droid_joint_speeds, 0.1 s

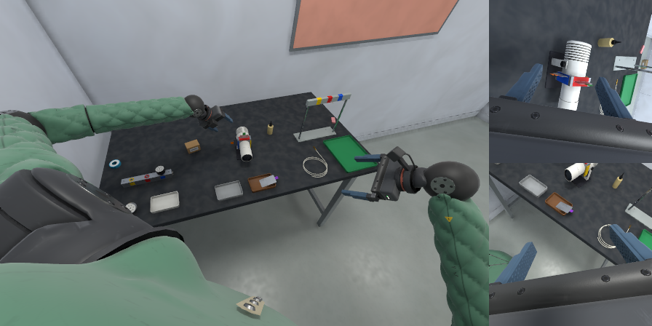R joints 22 27 -25 128 -115 83 -47, 617 -31 317, 19 75 -63, 94 4 33, 110. L joints 14 76 -31 108 62 -40 -105, 725 555 188, 61 -17 -78, 51 -66 55, 80. Torso joints 849. Camera 126 47 805, 55 35 -76, 54 -84 0

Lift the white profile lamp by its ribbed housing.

[0.00, 0.00, 0.00, 0.00, 0.00, 0.00, 0.00, 0.00, 0.32, -0.34, -0.03, -0.57, 1.22, -0.29, -1.15, 0.27, 0.000]
